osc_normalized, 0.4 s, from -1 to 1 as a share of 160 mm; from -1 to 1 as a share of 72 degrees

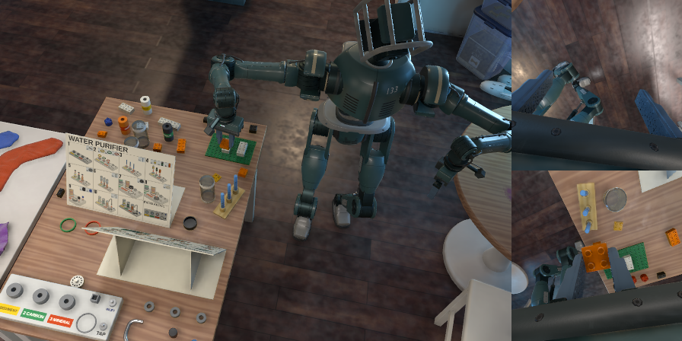R 359 -475 323, 1 0 -100, -21 -98 0, 31. L 347 278 242, 0 0 -100, 83 -56 0, 110. Base. Camera 1354 -263 1567, -58 -6 -81, -15 99 4

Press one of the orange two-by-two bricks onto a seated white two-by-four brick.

[0.000, 0.000, 0.000, 0.000, 0.000, 0.000, 1.00, 0.000, 0.000, 0.000, 0.000, 0.000, 0.000, -1.00, -0.715, -0.286, 0.133]
